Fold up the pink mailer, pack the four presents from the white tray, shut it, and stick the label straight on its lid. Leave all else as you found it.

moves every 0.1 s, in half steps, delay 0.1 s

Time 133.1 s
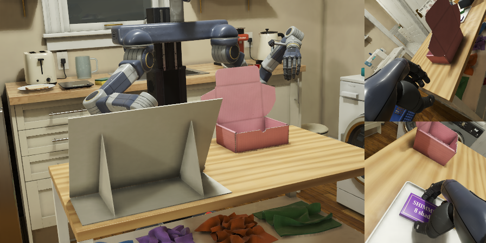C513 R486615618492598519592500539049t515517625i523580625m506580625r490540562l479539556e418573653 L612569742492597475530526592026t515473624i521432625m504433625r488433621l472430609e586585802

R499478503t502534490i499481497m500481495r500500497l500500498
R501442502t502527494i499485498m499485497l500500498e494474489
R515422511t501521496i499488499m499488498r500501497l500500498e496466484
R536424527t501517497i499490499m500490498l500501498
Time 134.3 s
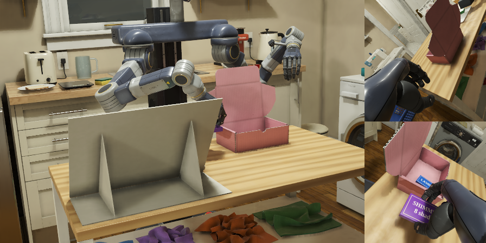C513 R522593642491598519592501539049t515515624i523579625m506579625r490543556l478542551e435566643 L612569743492597475530526592026t515473624i521432625m504433625r488433621l472430609e586585802

R592496551t503532492i499484498m500484496e568490483
R592494551t502528494i499486498m500486497e572488486
R591494549t502525495i499488498m499487497e576488491
R589496550t502522496i499489498m499488497e580488496
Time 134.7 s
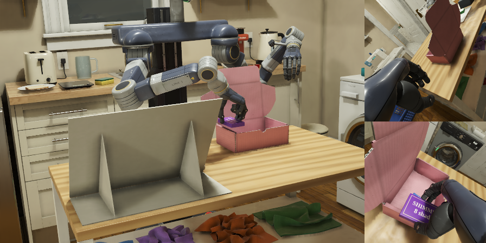C513 R541592651491598519592501539049t515515624i524579626m506579626r490543556l478542551e447564640 L612569743492597475530526592026t515473624i521432625m504433625r488433621l472430609e586585802

R589496550t502521496m500489497e584486501
R592496551e586486506
R584504547t502527495i499487499m500487497e579488511
R570518540t502532493i499485498m499484496
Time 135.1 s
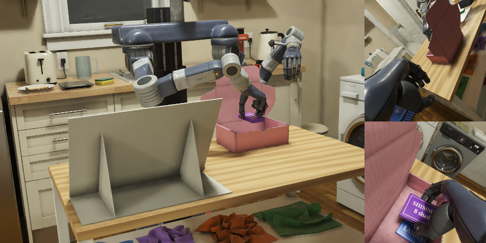C513 R561591662491598519592501539050t515514624i524579625m507579625r490543556l478542551e465561640 L612569743492597475530526592026t515473624i521432625m504433625r488433621l472430609e586585802

R548538527t503535491i499483497m499483495
R519558512t503534491
R501570502
R496574500t502533491i498484497e493534511
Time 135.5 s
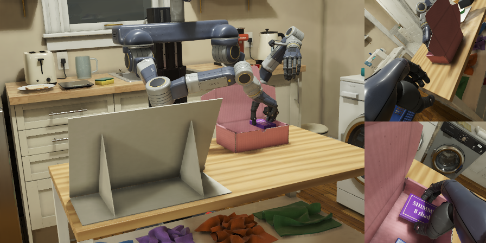C513 R570602667491598519592501539049t515515624i524579625m506579625r490543556l478542551e475563644 L612569743492597475530526592026t515473624i521432625m504433625r488433621l472430609e586585802

R496564501t502532492i498485497m500484496e495528510
R498546501t502530493m500485496e496520508
R498526501t502528494i499486498m500486497
R498508501t502526494i499487498m499487497
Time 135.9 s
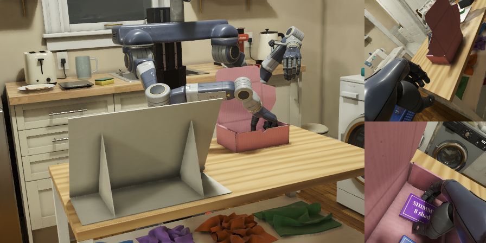C513 R570614667492598519592500539049t515515624i524579625m506579625r490543556l478542551e474570646 L612569743492597475530526592026t515473624i521432625m504433625r488433621l472430609e586585802

Rt502525495i499488498
Rt502524495m499488497
hold
R498496501t501513499i500494500m500494499
R498492501t499500500i500499500m501500500
R496470501t500499500i500501500m500501500
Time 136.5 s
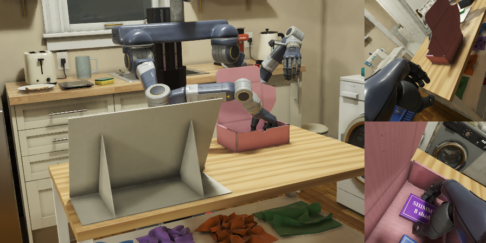C513 R570615667492598519592500539050t515514624i524579625m506579626r490543556l478542551e474570646 L612569743492597475530526592026t515473624i521432625m504433625r488433621l472430609e586585802

R496434501t500498500i500503500m500503500
R496408500t500497500i500504500m500504500
R490402497t500492500i500507500m500507500r500499502l500499501e504450483
R469422486t500495500i500504500m500504500r500498504l500498504e482460481
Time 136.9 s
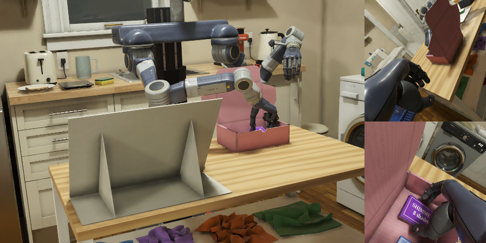C513 R570602667492598519592500539056t514511625i524582626m506582626r490543556l478542551e474565644 L612569743492597475530526592026t515473624i521432625m504433625r488433621l472430609e586585802

R439454467500498500500r500499503l500499503e451486482
R415480455t501501500r500499506l501499505e426506485
R405494452e419512490
R405500452500498500500r500499505l501499504e421512495
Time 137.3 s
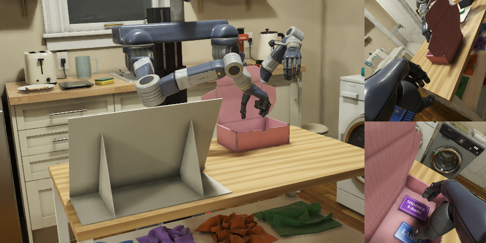C513 R558591661492598519592500539065t514507625i524586626m506587626r490541561l478540555e465561640 L612569743492597475530526592026t515473624i521432625m504433625r488433621l472430609e586585802

R405500452r500500502e423512501
R407500452501498502500r500500502l500500502e427512506
R406500450e431510509
R404500450500498500500e430506512
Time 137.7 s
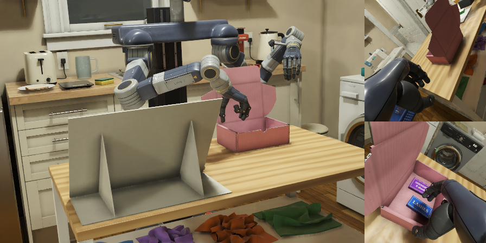C513 R538591650492598519592500540064t515507625i524586626m506587626r490540565l479539559e447564640 L612569743492597475530526592026t515473624i521432625m504433625r488433621l472430609e586585802

R405500452500498500500
R405500452501498502500
R406500450501498502500
R408500449501496502500e450494515
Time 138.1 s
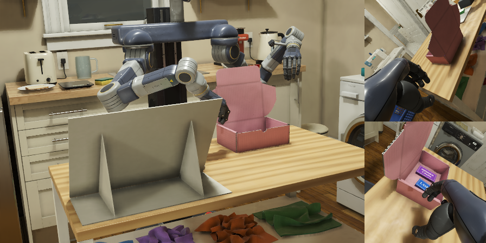C513 R518591639492598519591500541064t515507625i524586626m506587626r490540566l478539560e432566643 L612569743492597475530526592026t515473624i521432625m504433625r488433621l472430609e586585802

R408502449e456488512
R409502446500496500500e462490512
R411502446500496500500e470490511
R411502444498494501500e477486507
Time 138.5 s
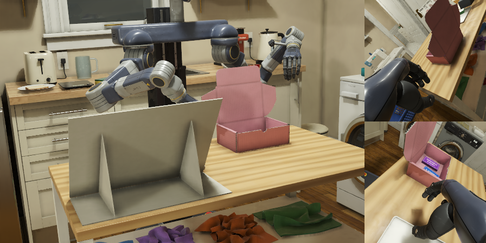C513 R498592627492598519590499543064t515507625i524586626m506587626r490540566l478539560e422565647 L612569743492597475530526592026t515473624i521432625m504433625r488433621l472430609e586585802

R411502444499494503500e482480503
R411502444501494502500e482466498
R412504443500494500500e483456496
R412502443498494501500e493460492
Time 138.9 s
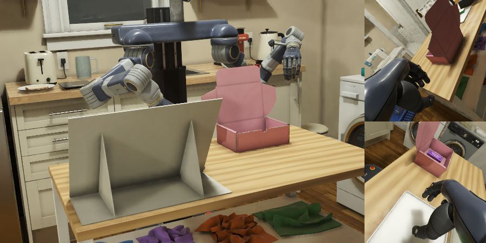C513 R479592614491598519588499547064t515507625i524586626m506587626r490540566l478539560e417560648 L612569742492597475530526592026t515473624i521432625m504433625r488433621l472430609e586585802

R412502443499494503500e507468489
R433502457501494502500e515476488
R468500482
R493500498498498501500
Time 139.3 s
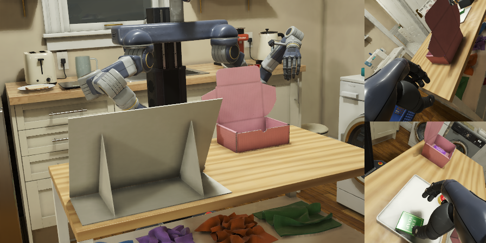C513 R460593602490598519586499551064t515507625i524586626m506587626r490540566l478539560e417553645 L612569742492597475530526592026t515473624i521432625m504433625r488433621l472430609e586585802

hold
hold
R501498502
hold
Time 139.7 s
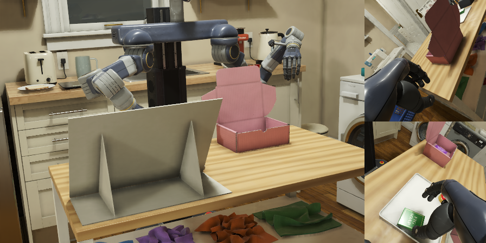C513 R460593602490598518586500551064t515507625i524586626m506587626r490540566l478539560e417553645 L612569742492597475530526592026t515473624i521432625m504433625r488433621l472430609e586585802

hold
R501500502
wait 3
R501534502500498500500t500498500i500502500m500502500
R501568502500496500500
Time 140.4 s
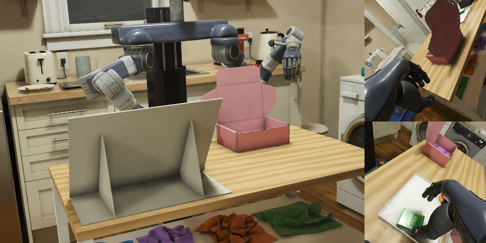C513 R460596602489598518586500552065t515507625i524586626m506587626r490540566l478539560e418554645 L612569743492597475530526592026t515473624i521432625m504433625r488433621l472430609e586585802

R499574503500496500500
R498562501
R498550501e506514500
R499538503
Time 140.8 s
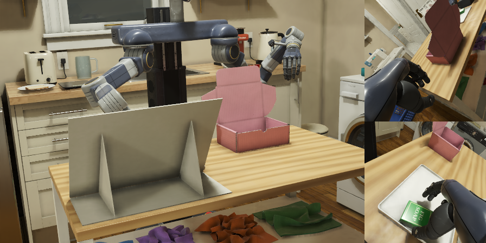C513 R460609602489598518585500553068t515506625i524588626m506588626r490540566l478539560e419560646 L612569742492597475530526592026t515473624i521432625m504433625r488433621l472430609e586585802

R501518502
R501504502
hold
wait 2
R498500501
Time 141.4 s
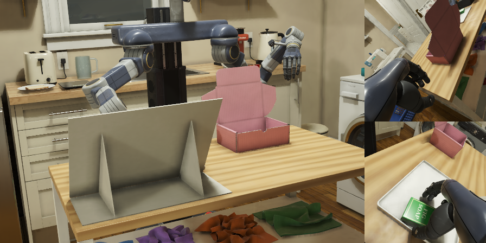C513 R461613602489598518585500553068t515506625i524588626m506588626r490540566l478539560e420561646 L612569742492597475530526592026t515473624i521432625m504433625r488433621l472430609e586585802

R496500501
hold
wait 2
Rt500507500i500492500m500492500
Rt500511500i500489500m500488500
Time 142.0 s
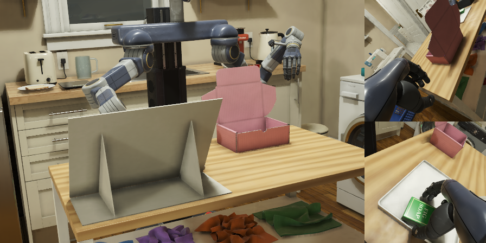C513 R460613602489598518585500553067t515506625i524588626m506588626r490540566l478539560e420561646 L612569742492597475530526592026t515473624i521432625m504433625r488433621l472430609e586585802

Rt500511500i500489500m500488500
Rt500510500i500495500m500494500
Rt500496500i500495500m500494500
Rt500506499i499496499m500495498
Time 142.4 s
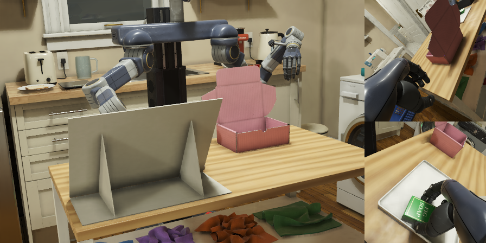C513 R460613602489598518585500553046t515516625i524577626m506577626r490540566l478539560e420561646 L612569742492597475530526592026t515473624i521432625m504433625r488433621l472430609e586585802

Rt502525494i499488497m500487495r500500497l501500498
Rt504543486i498481495m499483493
Rt504545483i498479494m499480492r500500497l501500497
Rt504546483i498476494m499477492r500500497l501500497
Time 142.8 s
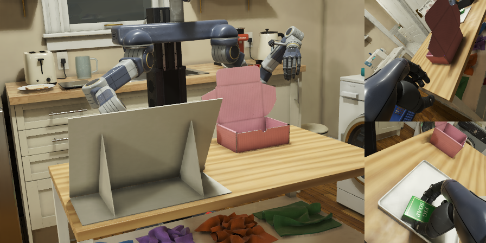C513 R460613602489598518585500553042t516517624i524574625m506574625r490540564l479539558e420561646 L612569742492597475530526592026t515473624i521432625m504433625r488433621l472430609e586585802

R501476502t504544483
R501440504t503541485i498478494m500479493r500500497l500500498
R516422513t503535489i498482495m500482494r500500497l500500498
R541428529500502500500t502527493i498486497m500486496l500500498e488484502
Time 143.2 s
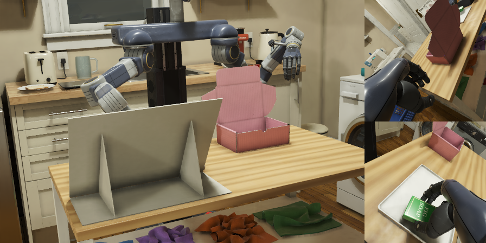C513 R462603603489598517585500553042t515517624i524573625m506574625r490540560l479539554e418558646 L612569742492597475530526592026t515473624i521432625m504433625r488433621l472430609e586585802

R566448544500506500500t501520496i499490498m499490497r500501497l500501498e489494504
R580470553500508500500t501516497i499492498m499492498l500501498
R586482559502508499500t501514498i499493499m500493499
R587486561502508499500t501516498i499492499m500492499r500501499l500501499e511520500
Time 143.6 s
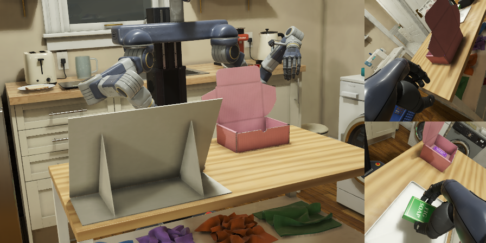C513 R476596612489598518587501550043t515516624i524574625m506574625r490541557l478540552e416558647 L612569743492597475530526592026t515473624i521432625m504433625r488433621l472430609e586585802

R586486559500506500500t502524495i499489498m500488497e514512497
R588486559499506498500t503534491i499484496m499484495r500502499e521508492
R590486558501506497500t503533491e526508490
R589488556502506499500t503533491i498483496m500483494e535504485
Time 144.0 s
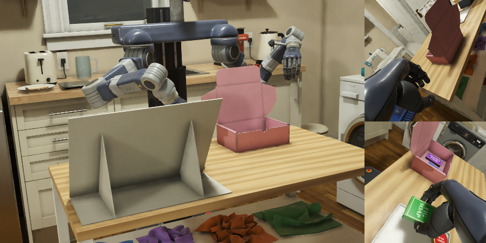C513 R495593625490598518589500546042t515516624i524573625m506574626r490542556l478541551e420561646 L612569742492597475530526592026t515473624i521432625m504433625r488433621l472430609e586585802

R589492556500506500500t502532491l500501499e540504483
R591492555t502531492i498484497m500484495e547502482
R591494554499502498500t502529493i499485497m499485496e555498481
R592494551t502527494i499487497m499486496e559496482
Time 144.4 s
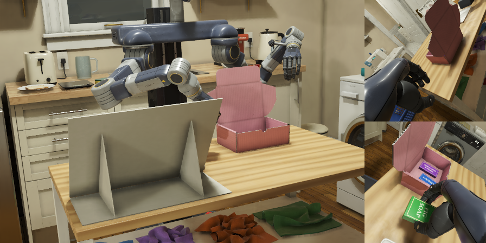C513 R516591637490598519590501543042t515516624i523573626m507574626r490543556l478542551e429562643 L612569742492597475530526592026t515473624i521432625m504433625r488433621l472430609e586585802

R592496551501502497500t502524495i499488497m499488496e564494482
R592496551t502521496i499490498m499489497
R592496551499502498500t502519497i499491498m500490497
R592494551t502518497
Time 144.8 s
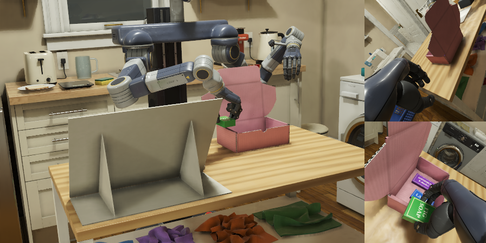C513 R536590648491598519591500542043t515516625i524573625m506574626r490543556l478542551e443560639 L612569743492597475530526592026t515473624i521432625m504433625r488433621l472430609e586586802

R592494551500502500500t501521496i499490498m500490497e578484496
R592496551500504500500t502525495i499488498m499488497e584480501
R590498552t502528494i499487497m499487496e584484507
R590498552t502528493e584486513
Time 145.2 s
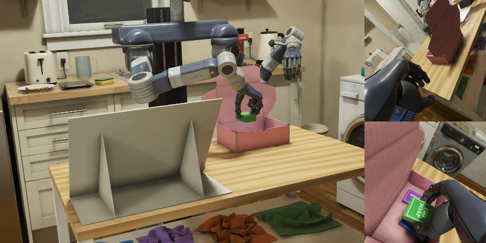C513 R557590660491598519592501540043t515516625i524573626m506573626r490543556l478542551e461557638 L612569743492597475530526592026t515473624i521432625m504433625r488433621l472430609e586585802

R573514541t502527494
R541544523499502498500
R514566510
R501572502t502526494
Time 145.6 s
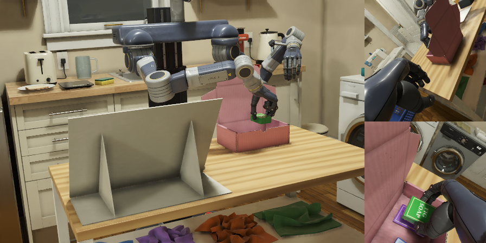C513 R570596667491598519592501539042t515516625i524573625m506573626r490543556l478542551e475557642 L612570743492597475530526592026t515473624i521432625m504433625r488433621l472430609e586585802

R498562501e496528508
R498546501
R498526501t502525495i498488498m500488496
R496512501
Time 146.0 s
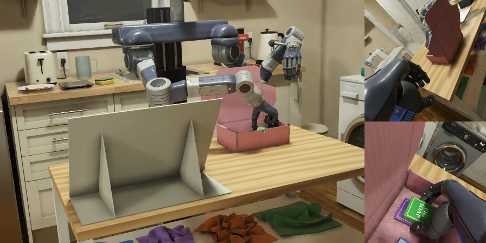C513 R571609667492598519592500539042t515516625i524573625m506573626r490543556l478542551e475564644 L612569743492597475530526592026t515473624i521432625m504433625r488433621l472430609e586586802

hold
hold
hold
Rt502523495i499489497
Rt501518497i500491498m499491497
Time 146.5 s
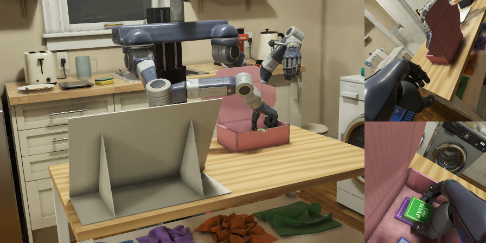C513 R571609667492598519592500539043t515516625i523573626m507573626r490543556l478542551e475565644 L612569743492597475530526592026t515473624i521432625m504433625r488433621l472430609e586586802

R498494501t500506499i500497499m500497499
R498484501t500499500i500501500m500501500
R498450501t500498500i499502500m500502500
R495418498t500497500i499503500m500503500
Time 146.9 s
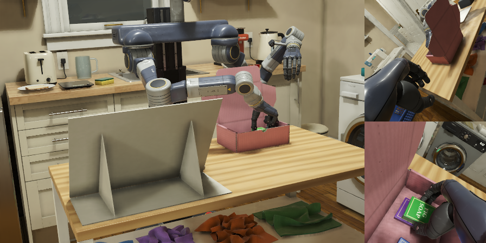C513 R571605667492598519592500539047t515513625i524575625m506575626r490543556l478542551e475563643 L612569743492597475530526592026t515473624i521432625m504433625r488433621l472430609e586586802

R482412487500502500500t500497500i500504500m500504500e492454484
R466426472500504500500t500496500i500508500m500507500r500498503l501498503e471458481
R443458451500508500500t500498500r500497504l500499503
R427490436500510500500t500500499i500504500r500498506l501498506
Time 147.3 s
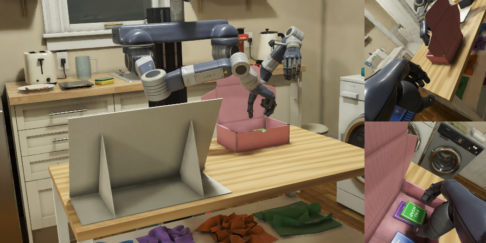C513 R566590663493598519593500537056t515510625i523581626m506581626r490542558l478541552e472556640 L612569743492596475530526592026t515473624i521432625m504433625r488433621l472430609e586585802

R419504428500512500500t500501500l500499503
R421504427500512500500l501498503e426512496
R422506429500512500500r500500502l501499503e429506499
R422506429501512502500r500500502e432504502
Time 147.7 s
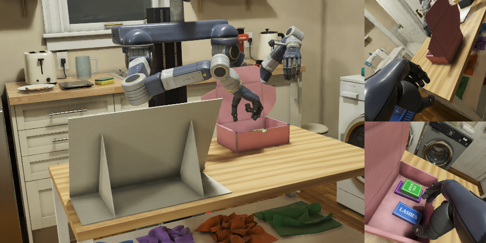C513 R549591647495598520596499528057t515511624i523583626m506583626r490540563l479539557e456558638 L612569742492597475530526592026t515473624i521432625m504433625r488433621l472430609e586585802

R419506428501512502500r500500502e440508505
R419504428500510500500r500500502l500500501e445508508
R419506428500510500500e446504510
R421506427500512500500e452500509
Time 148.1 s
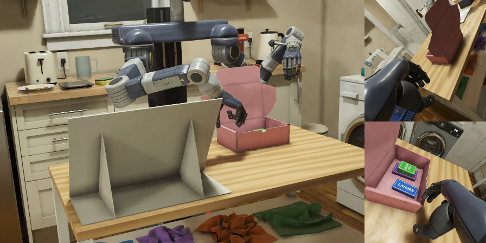C513 R532592631496598520598500520057t515511625i523583626m506583626r490540565l479539559e441560639 L612569743492597475530526592026t515473624i521432625m504433625r488433621l472430609e586585802

R421504427500512500500e457500510
R422504429500512500500e463498510
R422504429501512502500e467496510
R422504429498512501500e475496507
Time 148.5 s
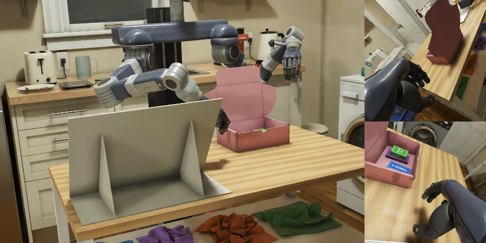C513 R514593613499598521600499509057t515511625i523583626m506583626r490540566l479539559e429560642 L612569743492597475530526592026t515473624i521432625m504433625r488433621l472430609e586585802

R421506427498512501500e479492506
R426506434500510500500e485488501
R453502460500506500500e494492500
hold
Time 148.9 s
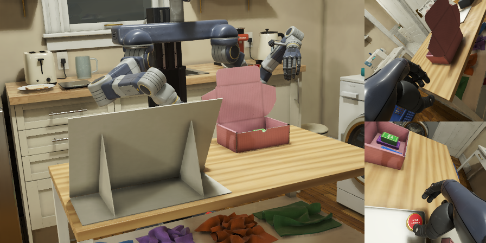C513 R500595600500598521600499502057t515511625i523583626m506583626r490540566l479539559e426559643 L612569742492597475530526592026t515473624i521432625m504433625r488433621l472430609e586586802

hold
R501500502
hold
R498504501t500496500i500504500m500504500
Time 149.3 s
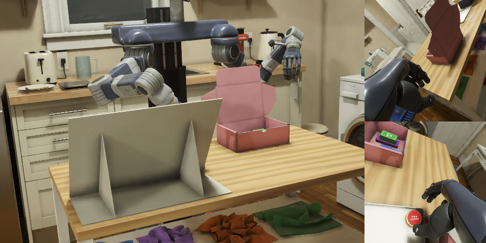C513 R500595599500598521600499502057t515511625i523583626m506583626r490540566l479539559e426558643 L612569743492597475530526592026t515473624i521432625m504433625r488433621l472430609e586585802

R500530500500494500500
R499558498500488500500
R499566498500490500500
R498558501
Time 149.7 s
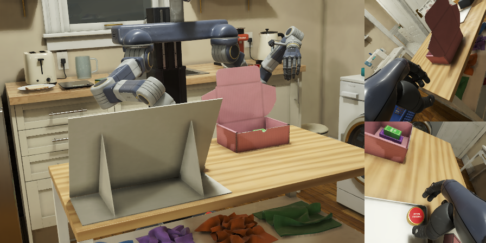C513 R500603598499598521600500508064t515507625i523587626m506586626r490540566l479539559e428561643 L612569743492597475530526592026t515473624i521432625m504433625r488433621l472430609e586585802

R499544503498498501500
R498530501
R492514501
R483504500e491496499
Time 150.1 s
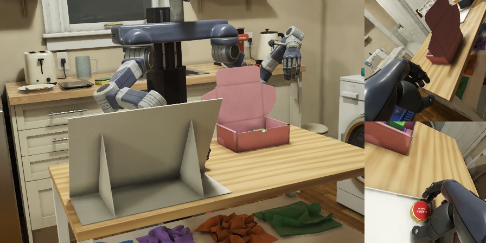C513 R499612598498598520600500509065t515507625i523587626m506587626r490540566l479539559e430566644 L612569743492597475530526592026t515473624i521432625m504433625r488433621l472430609e586585802

R480502499
R483502500
R485508501
R490512502
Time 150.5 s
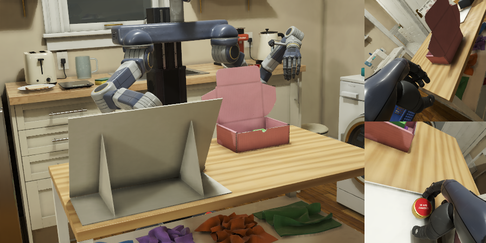C513 R496613598498598520600500509065t515507625i523587625m506587626r490540566l479539559e428566645 L612569743492597475530526592026t515473624i521432625m504433625r488433621l472430609e586585802

R496510500
R498504501
hold
hold
Rt500504500i500496500m500495500
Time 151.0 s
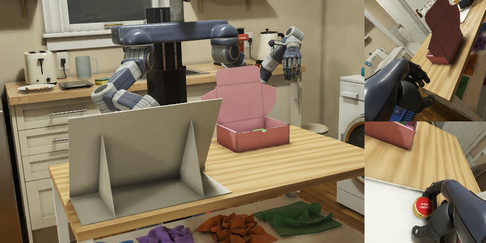C513 R495615598498598520600500509065t515507625i523587625m506587626r490540566l479539559e427567645 L612569742492597475530526592026t515473624i521432625m504433625r488433621l472430609e586585802

Rt500512500i500489500m500488500
Rt500512500i500489500m500488500
Rt500510500i500489500m500494499
Rt500503500i500495500m500495500
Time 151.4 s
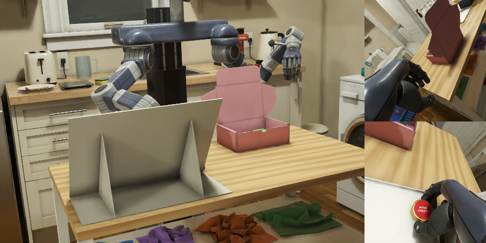C513 R495615598498598520600500509044t515517625i523577626m506576626r490540566l479539559e427567645 L612569742492597475530526592026t515473624i521432625m504433625r488433621l472430609e586585802

Rt501506499m500495499
Rt502524494i499489497m500487496r500500498l500501498
Rt504540486i498481495m499481493r500500497l501500497
Ri498481495l501500497
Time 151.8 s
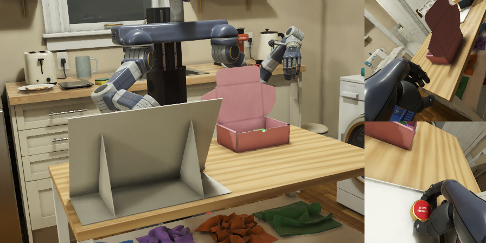C513 R495615598498598520600500509039t515520624i524575625m506573625r490540564l479539558e427567645 L612569742492597475530526592026t515473624i521432625m504433625r488433621l472430609e586585802

Rt503537487i498479495m499480493r500500497l501501497
R499492503t503533489i498481495m500482494r500500497l501500497
R501462502t502527492i499484497m500485495l500500498
R504430505t501521495i499488498m500488497r500500497l500500498
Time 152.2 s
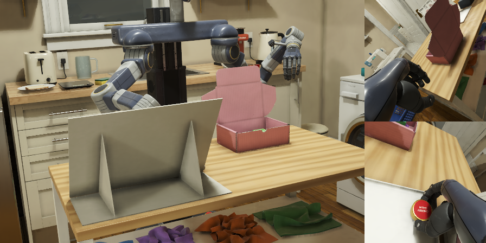C513 R495613598498598520600500509039t515520624i524575625m506573625r490540561l480539554e427567645 L612569742492597475530526592026t515473624i521432625m504433625r488433621l472430609e586585802

R518418519500498500500t501516497i499491499m500491498l500501498e496466489
R535426536502494499500t500512498i499493499m500493499r500501497e500468489
R554444552502492499500t500509499i499494499m500495499l500501499
R566460563500492500500t500508499i499495499l500501499
